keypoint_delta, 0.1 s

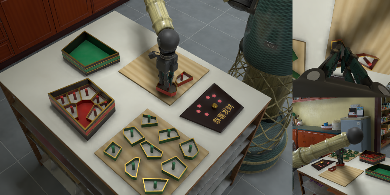R 86 978 982, 0 100 1, 70 -1 72, 11. Base. Camera 1049, 0 74 67, 100 0 0

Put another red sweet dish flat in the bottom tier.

R485459494507500507491500493 B500500500
